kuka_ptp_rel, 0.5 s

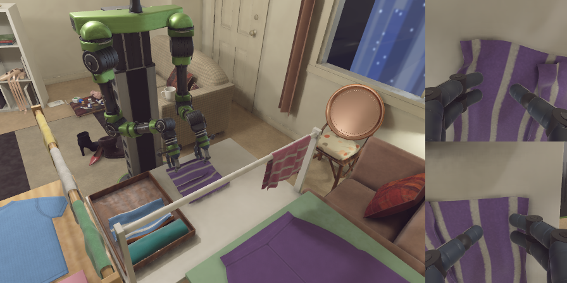R joints -28 -3 119 -20 -81 -150, 454 -62 52, 0 1 -100, -100 7 0, 31, tips 0 -24 145, 12 24 147, -12 24 147. L joints -21 -3 118 -14 -78 -160, 478 101 53, 1 1 -100, 100 2 1, 31, tips 0 25 146, 12 -24 147, -12 -23 147. Torso joints 551. Base. Camera 1386 -563 1004, -63 50 -59, 60 80 5

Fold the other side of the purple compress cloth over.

R: PTP_REL {A1 -0.95, A2 -1.65, A3 1.80, A4 -0.51, A5 -0.49, A6 0.75}
L: PTP_REL {A1 -0.62, A2 -2.63, A3 2.97, A4 -0.35, A5 -0.52, A6 0.45}
L: GRIP(31.1)
